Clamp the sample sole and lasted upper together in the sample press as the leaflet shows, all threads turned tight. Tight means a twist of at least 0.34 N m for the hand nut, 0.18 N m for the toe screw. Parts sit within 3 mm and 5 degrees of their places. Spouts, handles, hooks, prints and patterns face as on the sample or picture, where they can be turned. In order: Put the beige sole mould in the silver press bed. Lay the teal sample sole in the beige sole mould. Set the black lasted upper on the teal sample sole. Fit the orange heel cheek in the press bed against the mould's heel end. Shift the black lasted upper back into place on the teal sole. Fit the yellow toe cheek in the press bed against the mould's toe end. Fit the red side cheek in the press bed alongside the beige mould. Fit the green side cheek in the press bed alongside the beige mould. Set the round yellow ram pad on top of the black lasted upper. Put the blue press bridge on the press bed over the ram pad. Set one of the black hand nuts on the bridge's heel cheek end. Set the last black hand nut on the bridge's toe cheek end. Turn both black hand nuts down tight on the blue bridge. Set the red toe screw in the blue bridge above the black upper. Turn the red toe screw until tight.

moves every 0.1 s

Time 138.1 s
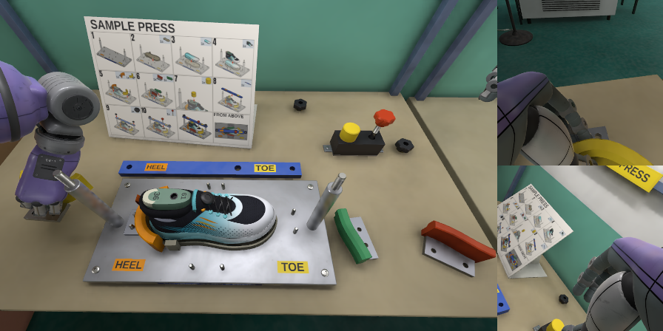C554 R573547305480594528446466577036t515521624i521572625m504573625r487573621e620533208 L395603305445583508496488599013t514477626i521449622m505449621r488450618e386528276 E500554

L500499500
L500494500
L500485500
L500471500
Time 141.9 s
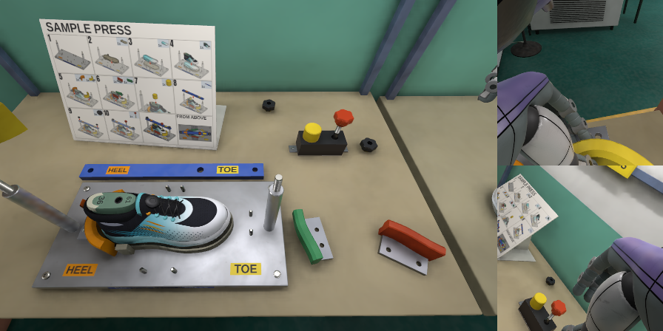C554 R573547305480594528446466577036t515521624i521572625m504573625r487573621e620532207 L397556303444583506493488599013t514477626i521449622m505449622r488450618e389496266 E500554

L531510469501486500500e489517497
L536513463501483499500e487523497
L539513461502481499500e487523496
L540513463502480500500e490525500
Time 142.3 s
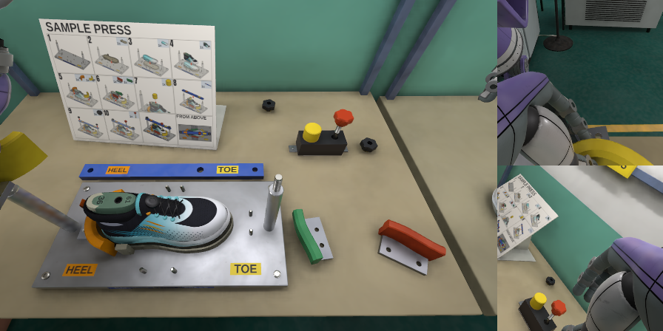C554 R573547305480594528446466577036t515521624i521572625m504573625r487573621e620532207 L411561288444583496471485595013t514477626i521449622m505449622r488450618e384503265 E500554

L541513466502480500500e495519503
L542514470501479500500e498513505
L543514474502479500500e501511508
L543515479502479500500
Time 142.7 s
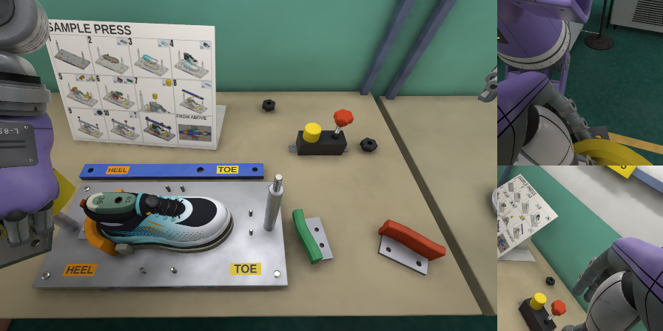C554 R573547305480594528446466577036t515521624i521572625m504573625r487573621e620532208 L428567276446583483446482582013t514477626i521449622m505449622r488450618e384510268 E500554

L542514483502479500500
L542514489501479500500
L542514495501479500500e513499517
L543514502502479500500e514497518
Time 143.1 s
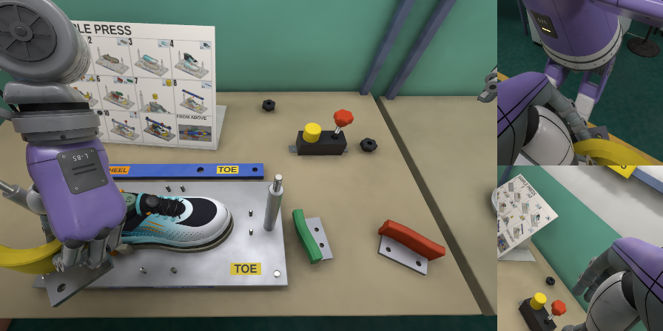C554 R573547305480594528446466577036t515521624i521572625m504573625r487573621e620532208 L445573270452582470426480564013t514477626i521449622m505449622r488450618e388511274 E500554

L542514508502479500500e518498520
L543515513502479501500e519500522
L541515518502479501500e522501522
L541514523502480501500e523502522
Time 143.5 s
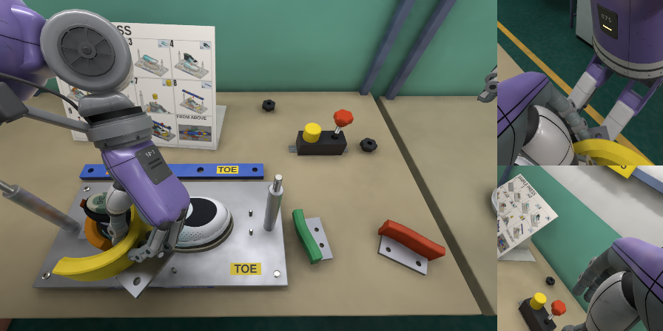C554 R573548305480594528446466577036t515521624i521572625m504573625r487573621e620532207 L462578274460582459411476539013t514477626i521449622m505449622r488450618e396510283 E500554

L541514526501480501500e525502522
L542514532501479501500e526504522
L541515536502479501500e528505521
L542515540502479501500e530506521
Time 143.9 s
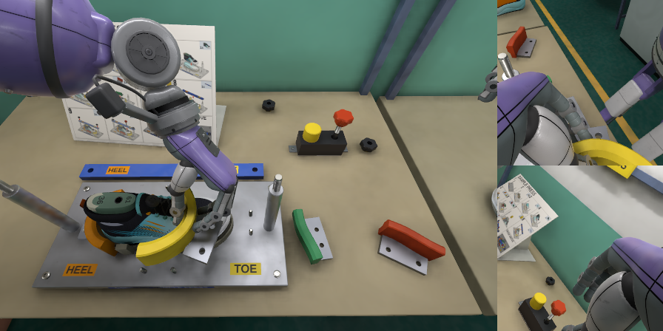C554 R573547305480594528446466577036t515521624i521572625m504573625r487573621e620532207 L479584286471582451404474513013t514477626i521449622m505449622r488450618e406511292 E500554

L539518539501481502500e528512520
L533527533501484501500e523522517
L523537524501488501500
L513533513
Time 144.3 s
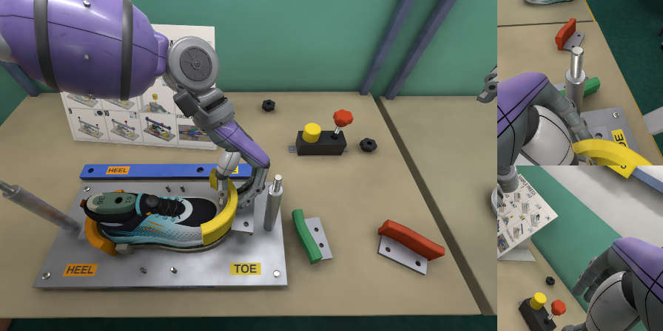C554 R573548305480594528446466577036t515521624i521572625m504573625r487573621e620533207 L493595299481582445405472491013t514477626i521449622m505449622r488450618e416519299 E500554

L505524505501497500500
L501513501
hold
hold
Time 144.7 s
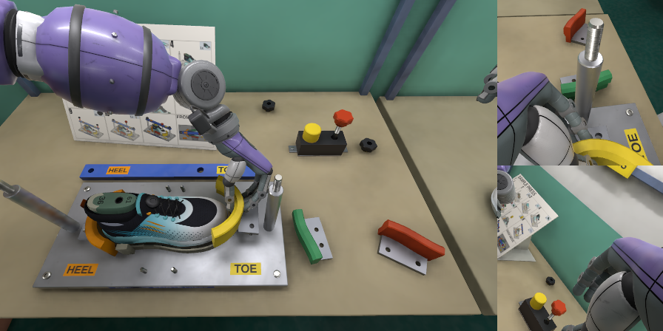C554 R573548305480594528446466577036t515521624i521572625m504573625r487573621e620533207 L494601300482582445405472488013t514477626i521449622m505449622r488450618e418523300 E500554

hold
L500503501502500500500
L500507501
L500509500502500501500
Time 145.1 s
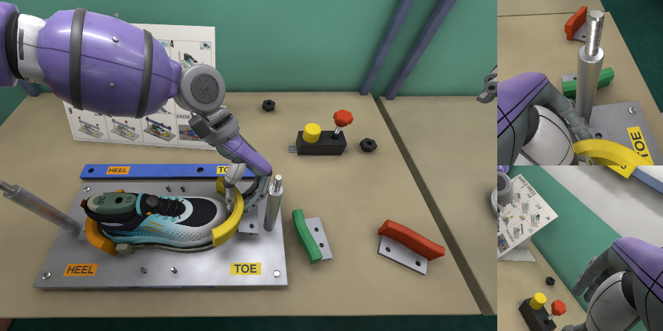C554 R573548305480594528446466577036t515521624i521572625m504573625r487573621e620533207 L494603300482583447405472488013t514477626i521449622m505449622r488450618e418524300 E500554

L500509500502500501500
L500508500
L500507500
L499506500
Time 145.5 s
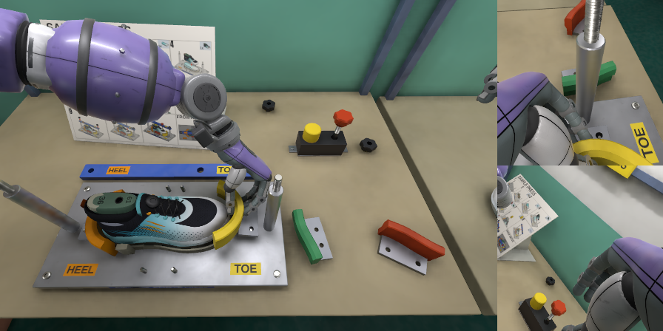C554 R573548305480594528446466577036t515521624i521572625m504573625r487573621e620533207 L494606300482584448405471487013t514477626i521449622m505449622r488450618e419525301 E500554

L499505500
L499505500
L500505500
hold
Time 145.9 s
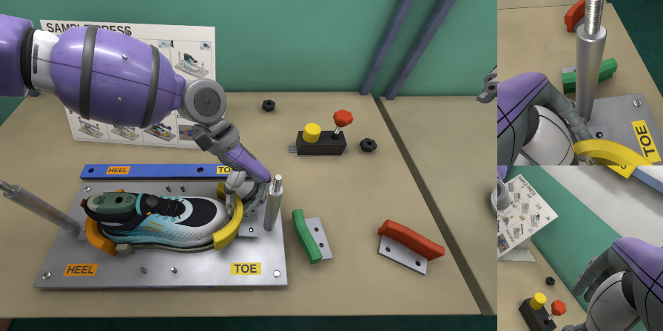C554 R573548305480594528446466577036t515521624i521572625m504573625r487573621e620533208 L494608300482584448405471487012t514477626i521450622m505449621r488450618e419526301 E500554

Lt499495499
Lm500502499
L499502500
L499502500t499496500i500502499m500501500
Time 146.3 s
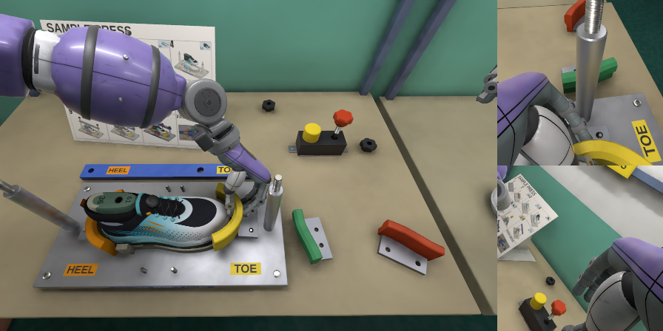C554 R573548305480594528446466577036t515521624i521572625m504573625r487573621e620533208 L494608300482584448405471487013t515478626i521450622m505450621r488450618e419526301 E500554

Lt500498500i500501500
Lt499500500i500499500m500499500r500499500
Lt499501500i500499500m500499500r500498500
L499502499t499502500i500498500m500498500r500497500
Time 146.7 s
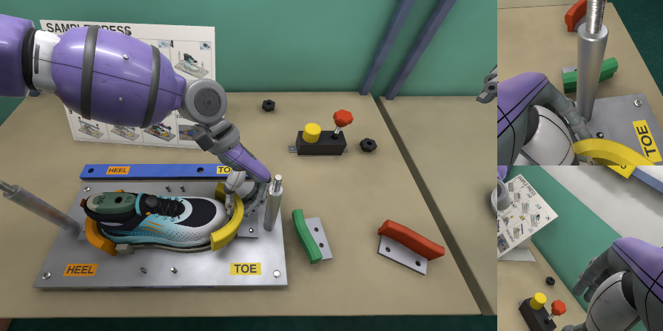C554 R573548305480594528446466577036t515521624i521572625m504573625r487573621e620533207 L494608301482584448405471487015t515478626i522448622m504448622r488449618e419526301 E500554

Lt499503500i500498500m500497500r500497500
Lt499505499i500492501m500492501r500492501
Lt499507498i500485502m500484502r500488502
Lt499506498i500485502m500485502r500487502
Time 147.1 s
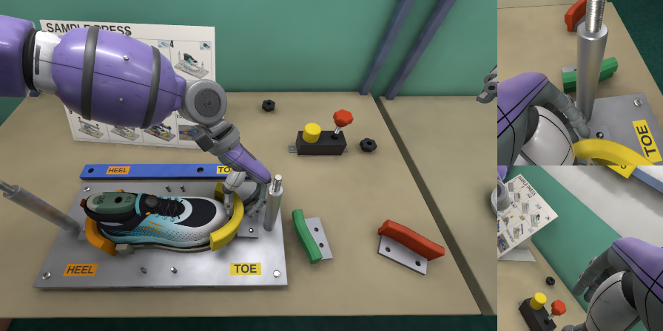C554 R573548305480594528446466577036t515521624i521572625m504573625r487573621e620533207 L494609300482584448405471487028t515480624i522437624m504436623r488438620e419527301 E500554

Lt499504499i500489502m500490502r499488502
Lm500495501r499492501
Li499497501
Lr500498501
Lt499503501
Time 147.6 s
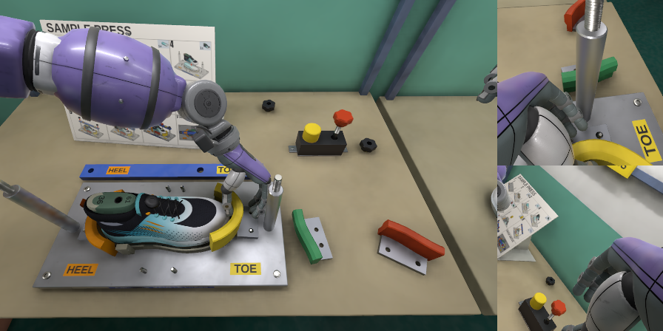C554 R573548305480594528446466577036t515521624i521572625m504573625r487573621e620533207 L494609300482584448405471487037t515480624i521428626m504428625r487428622e419527301 E500554

hold
Lt499502501
hold
hold
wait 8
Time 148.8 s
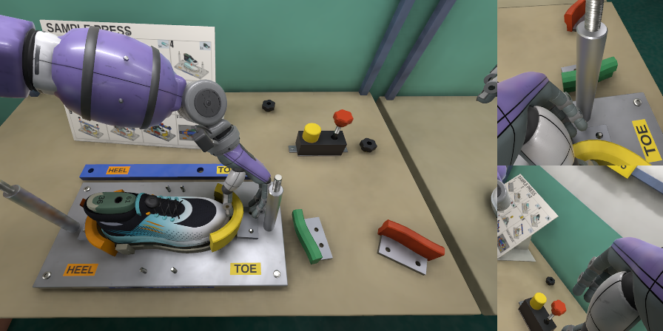C554 R573548305480594528446466577036t515521624i521572625m504573625r487573621e620533207 L494609300481584448405471487036t515480624i521428626m504428625r487428622e419527301 E500554

hold
hold
hold
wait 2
Rt498487500i500491501m500490501r500490500
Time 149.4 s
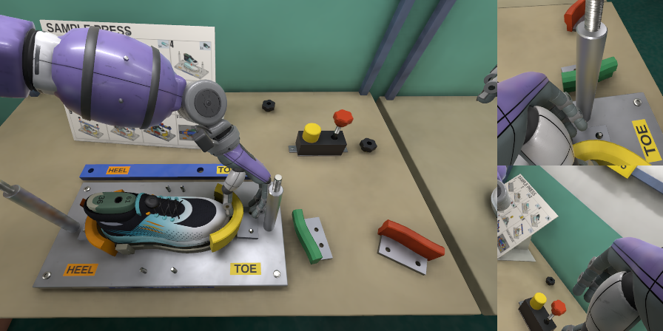C554 R573548305480594528446466577036t515521624i521572625m504573625r487573621e620533208 L494609300481584448405471487036t515480624i521428626m504428625r487428622e419527301 E500554

Ri500492501m500491502r500490501 Lt499503501
Ri500492501m500491501r500490500
Ri500491499m500491499r500495500
Lt499503500
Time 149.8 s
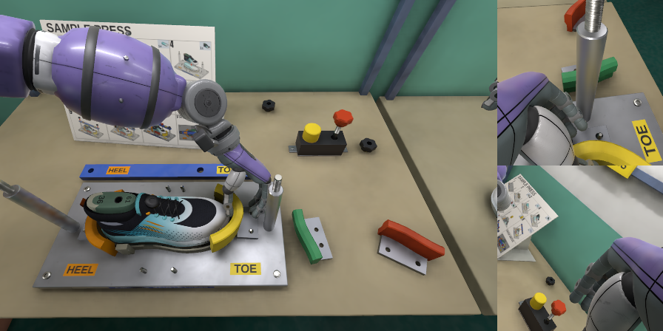C554 R573548305480594528446466577036t513508624i521560626m504560626r487561622e620533208 L494609300481584448405471487036t515479625i521428626m504428625r487428622e419527301 E500554

Ri500495499
Rr500499500
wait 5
Lt499504500
hold
R500501500500499500500 L499499500
R500503499499497500500 L498494500e498494499
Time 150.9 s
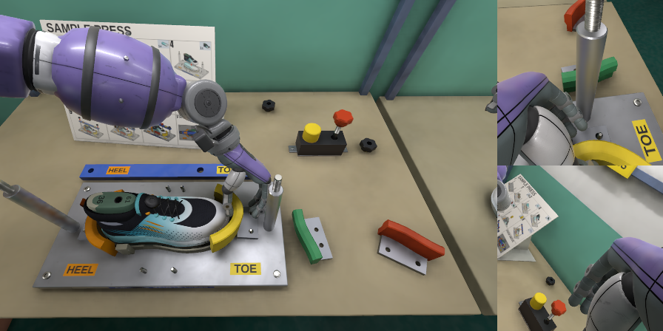C554 R573548305480594528445466576034t513508624i521557625m504557625r487560622e620533208 L493609300481584448405471487036t515480624i521428626m504428625r487428622e419527301 E500554

R500506498498494499500 L496487501e496490498
R500510497498489498500 L495476503e491485495
R501515496497484498500 L491467504501499499500t499502500e485480491
R502517495496482497500 L483462505503496496500t500497500e472479483
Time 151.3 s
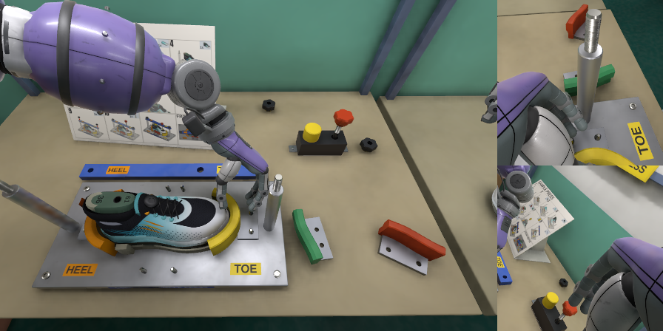C554 R573551304478595522434469569034t513508624i521557625m504557625r487560622e621533210 L491599301482584449405472487040t514483625i521428626m504428625r487428622e415520299 E500554

R502518495496481497500 L475464504505492493500t501496500e459481474
R501518495496481496500 L470470502508488491500t501496500
R500518494496481496500 L468478500509487491500
R501518494497482496500 L468481499509486491500
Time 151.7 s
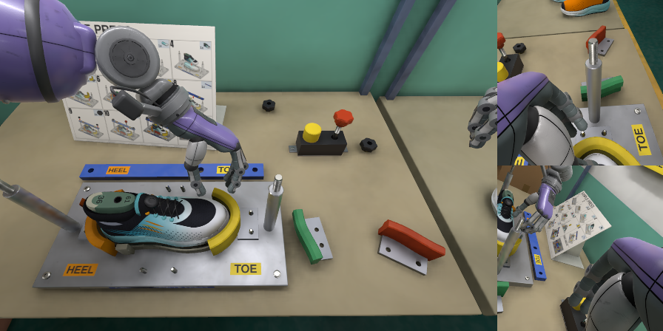C554 R574559301479597511417476550034t513508624i521557625m504557625r487560622e622532216 L481588302499590457406485471036t515479625i521428626m504428625r487428622e397515286 E500554

R502518495497482496500 L467480500510487492500
R501518495497482495500 L466478499510487492500
R500518495497481495500 L463477499511487493500
R500519494498481495500 L460475499511486494500
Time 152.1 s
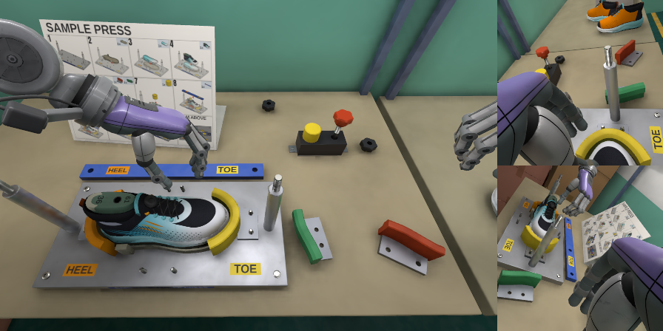C554 R574567299483598502405483528034t513508624i521557625m504557625r487560622e623531223 L467579303517595472412501452036t515479625i521428626m504428625r487428622e379517263 E500554

R501518494498481495500 L458474499511486496500e471527435
R501518494499481495500 L456472499512485497500
R501518494499482495500 L454472499512486499500
R500518494499482495500 L454471499511486500500
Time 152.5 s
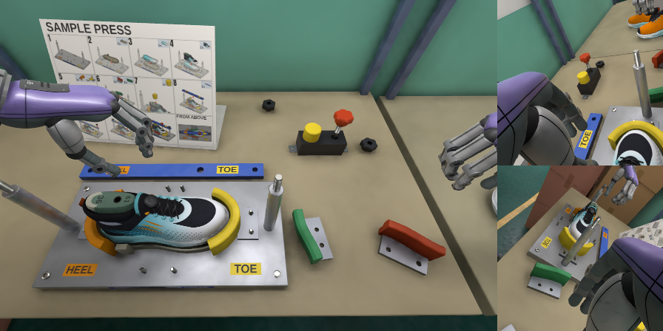C554 R575574296489599497401489502034t513508624i521557625m504557625r487560622e623530230 L450567303525597493424515436035t515479625i521428626m504428625r487428622e370529237 E500554

R500518494499482495500 L454471499511486501500
R500518494500481495500 L453470500512486501500
R501518494501481494500 L453470499512487501500
R501518494501481495500 L456472499511488501500
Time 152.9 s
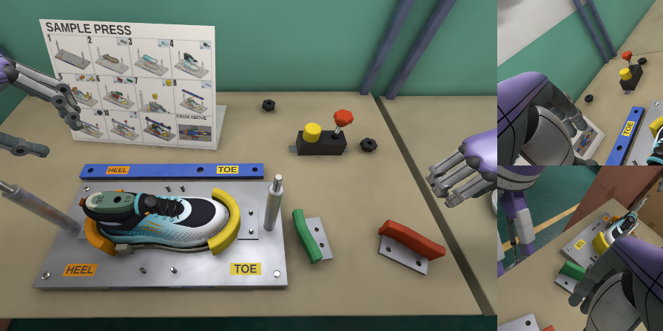C554 R576581293498600495403496476034t513508624i521557625m504557625r487560622e623530236 L431555303523596514438526426035t515479625i521428626m504428625r487428622e371539218 E500554

R500518494501481495500 L462476500510489501500e506508474
R500518494501482495500 L473483500508493501500e504501479
R500518493501482495500 L484490500505496501500
R501519493501481495500 L493496500
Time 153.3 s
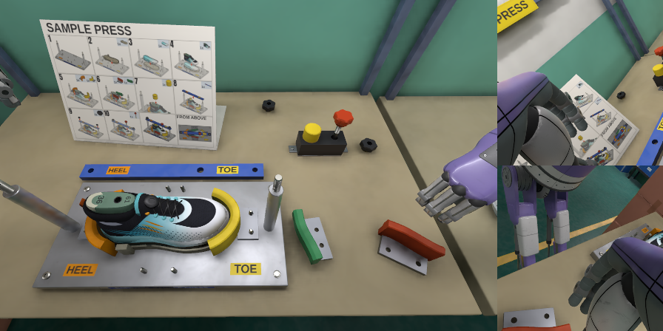C554 R576589291506600497413503451034t513508624i521557625m504557625r487560622e622531242 L419548304520594528446534423035t515479625i521428626m504428625r487428622e373542209 E500554

R501517493502481495500
R501518494503482496500
R500520493503482496500
R500525493503483496500 L500500500
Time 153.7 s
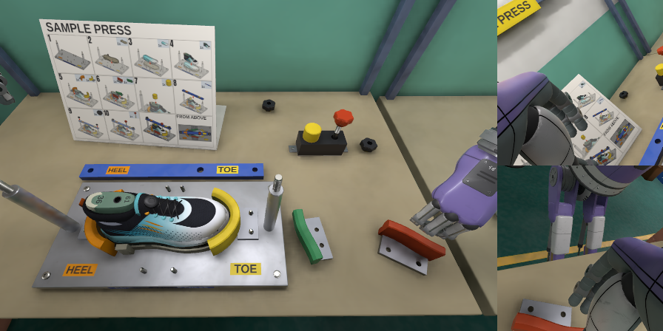C554 R577597288512599503429510430034t513508624i521557625m504557625r487560622e621532245 L418547304520594528446534423035t515479625i521428626m504428625r487428622e373542209 E500554

R500527494502486497500
R501524497501492498500
R501517499e499500505
R500508500
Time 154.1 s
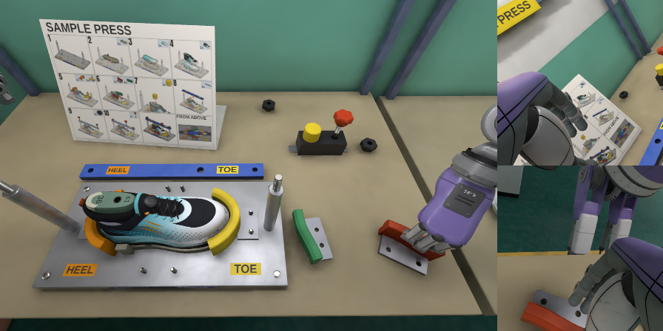C554 R577606287514599506439514422034t513508624i521557625m504557625r487560622e620534248 L418547304520594528446534423035t515479625i521428626m504428625r487428622e373542209 E500554

hold
hold
hold
R500506500
R500512500500500501500
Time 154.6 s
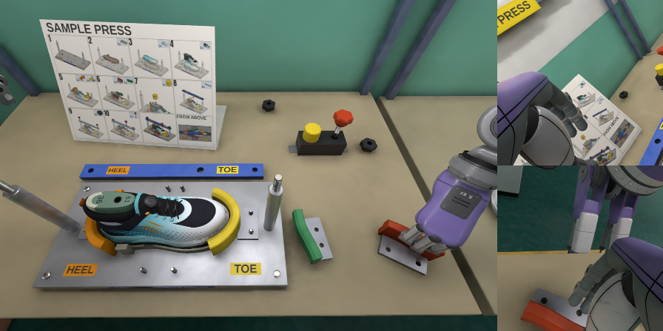C554 R577607287514599507439514422034t513508624i521557625m504557625r487560622e620534249 L418548304520594528446534423035t515479625i521428626m504428625r487428622e373542210 E500554

R500518500
R500520500
R500518500
R500513500
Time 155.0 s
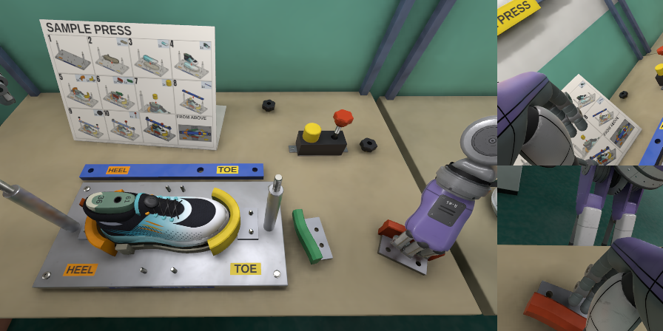C554 R577615287514599506439513422034t513508624i521557625m504557625r487560622e620536251 L418548304520594528446534423035t515479625i521428626m504428625r487428622e373542209 E500554

R500507500
R500503500
hold
hold
Rt501514500i500492497m500492496r501493497
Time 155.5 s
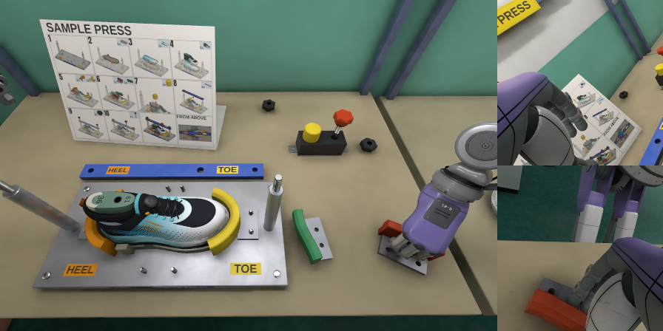C554 R577617287514599507439513422034t513508624i521557625m504557625r487560622e619536251 L418548304520594528446534423035t515479625i521428626m504428625r487428622e373542209 E500554

Rt500511501
Rt500510501i499493497r501493498
Rt500509501i499496498m500497498r500496499
Rt500512500m501497497
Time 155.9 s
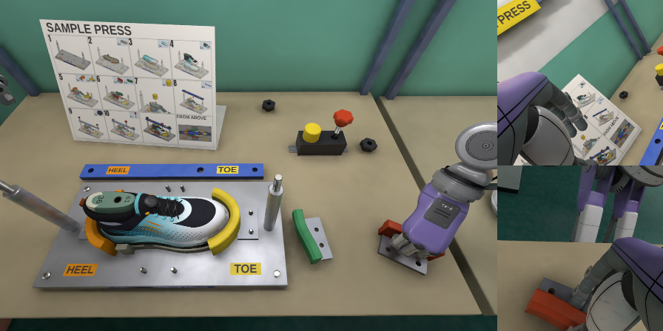C554 R577617287514599507439514422016t514518626i521549622m504550622r488552619e619536251 L418548304520594528446534423035t515479625i521428626m504428625r487428622e373542209 E500554

R500500500t500515499i500496498
Rt500517498i500495497m501496497r500498499
Rt499517498i500494497m500494496r500497499
Rt499518497i500492496m500493495r501496498
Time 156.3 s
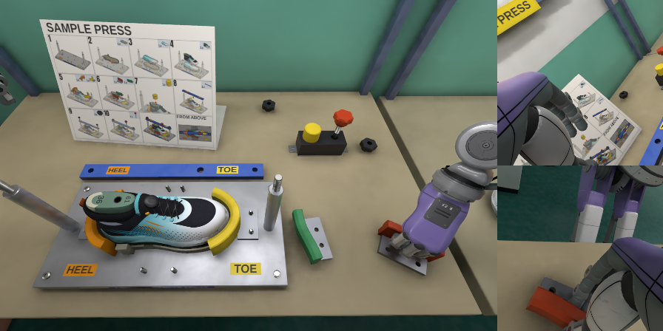C554 R577617287514599507439514422013t514521626i521550622m505550621r488551619e619536251 L418548304520594528446534423035t515479625i521428626m504428625r487428622e373542210 E500554

Rt498519496r501495498
hold
hold
R500495500t498508499i499495498m500498500r500500499
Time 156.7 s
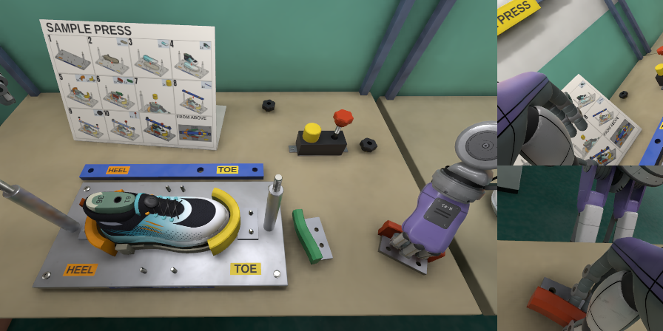C554 R577617287514599507439514422012t514523626i522549622m505550620r488550619e619536251 L418548304520594528446534423035t515479625i521428626m504428625r487428622e373542209 E500554

R500489500
R500479500
R500473500t499509499i499496498r500498499
R500473500t500509499r500497499
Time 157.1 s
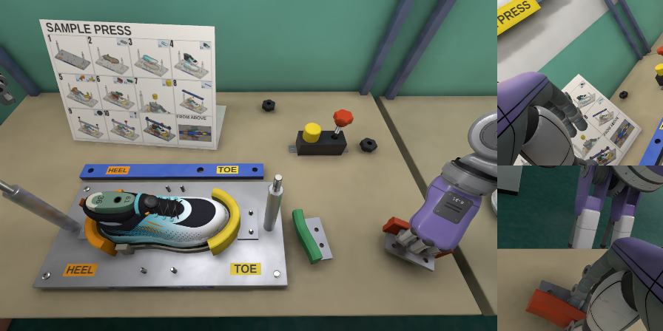C554 R577610287514599507439514422013t513522627i522549622m505550622r488552618e620535249 L418548304520594528446534423035t515479625i521428626m504428625r487428622e373542209 E500554

R500479500
R500488500
hold
hold
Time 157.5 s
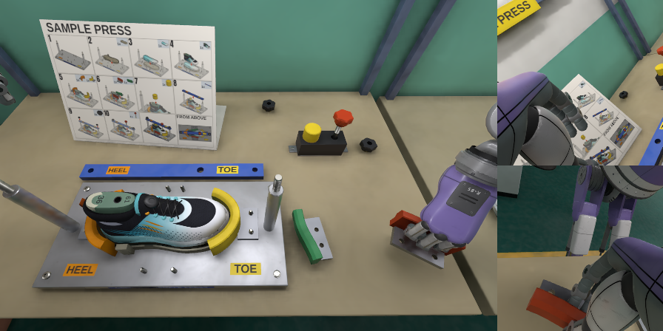C554 R577604287514599507439514422013t514522627i522549622m505550622r488551618e621533247 L418548304520594528446534423035t515479625i521428626m504428625r487428622e373542209 E500554

hold
B497502500
B490508500
B479517501
R498498498 B468525502
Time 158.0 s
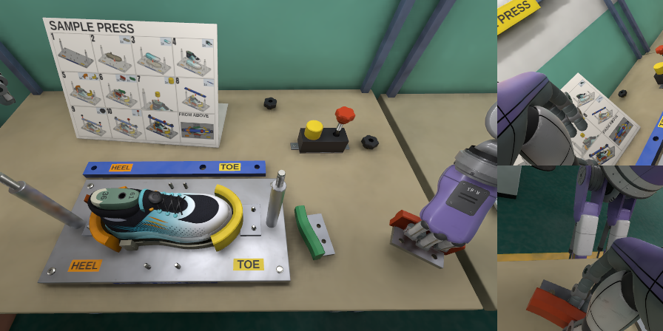C554 R577605287513599506439513422013t514522627i522549622m505550622r488551618e620533246 L418548304519594528446534423035t515479625i521428626m504428625r487428622e372542208 E500554

B461530502
B458532502
B460531502
B466526501
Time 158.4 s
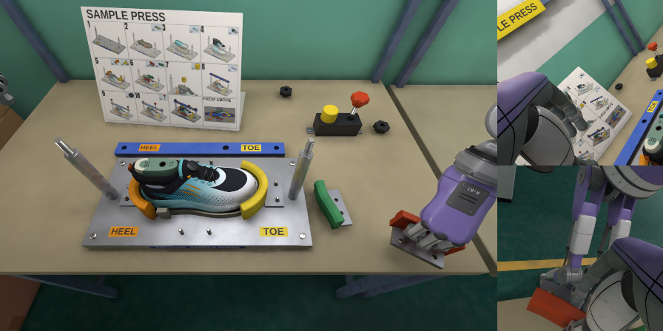C554 R577604287514599507439514422013t514522627i522549622m505550622r488551618e621534248 L418548304520594528446534423035t515479625i521428626m504428625r487428622e373542210 E500554

B474520501
B485511500
hold
hold
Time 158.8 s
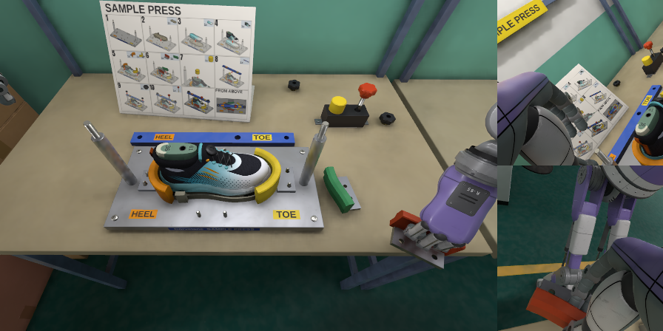C554 R577604287514599507439514422013t514522627i522549622m505550622r488551618e621534248 L418548304520594528446535423035t515479625i521428626m504428625r487428622e374542210 E500554

hold
hold
hold
hold
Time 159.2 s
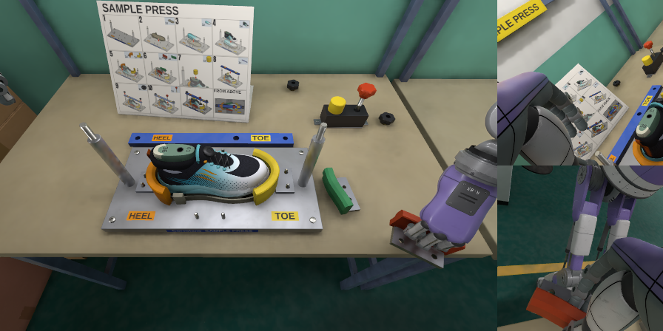C554 R577604287514599507439514422013t514522627i522549622m505550622r488551618e621534248 L418548304520594528446534423035t515479625i521428626m504428625r487428622e373542210 E500554

hold
R498492501
R493485501500499500500
R477480504501497499500
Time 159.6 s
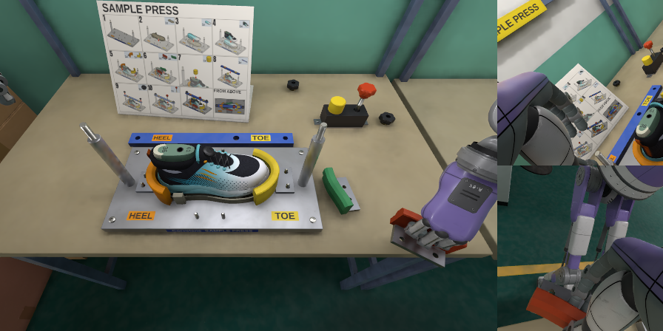C554 R576601287514599507439514422013t514522627i522549622m505550622r488551618e620533248 L418548304520594528446534423035t515479625i521428626m504428625r487428622e373542209 E500554

R461479507501494499500
R449480509502492499500
R445482509502492499500
R443486509502492499500e475495551
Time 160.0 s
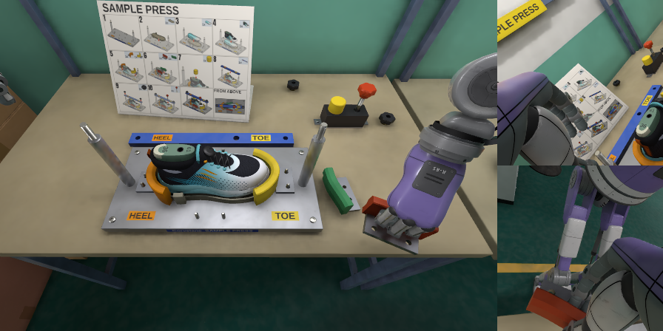C554 R558594290515598511447517417013t514522627i522549622m505550622r488551618e615533262 L418548304520594528446534423035t515479625i521428626m504428625r487428622e373542209 E500554

R442490510502492499500
R442494510502492499500
R441497511502491499500
R441499510502491500500e452499547
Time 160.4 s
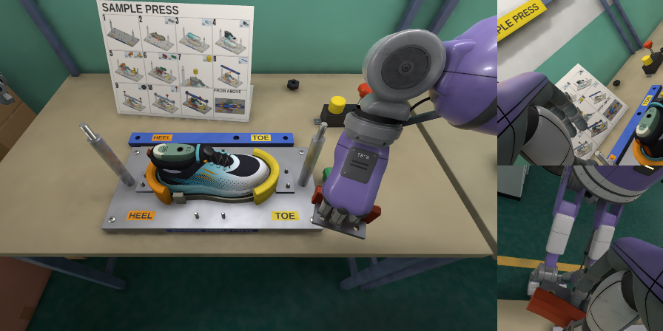C554 R534591295515598515458520411013t514522627i522550622m505550622r488551618e600532284 L418547304520594528446534423035t515479625i521428626m504428625r487428622e373542210 E500554

R443500510502492500500e450498541
R442500510503492500500e446499537
R441500510503491499500e442501533
R441500510503491500500e441500527
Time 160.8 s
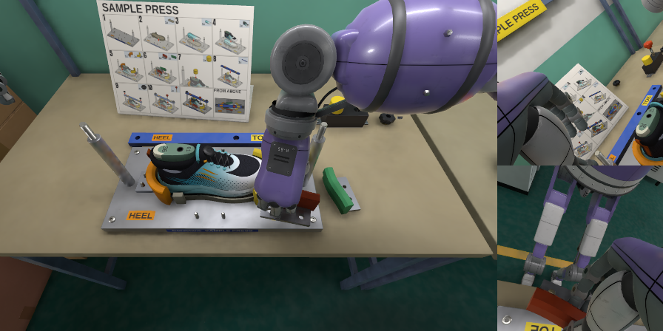C554 R510591299515597520469523408013t514522627i522550622m505550622r488551618e578532299 L418547304520594528446534423035t515479625i521428626m504428625r487428622e373542210 E500554

R442501510502492500500e440500521
R442502510503492500500e439501516
R443503510503491500500e439501511
R448512509503492500500e445506506
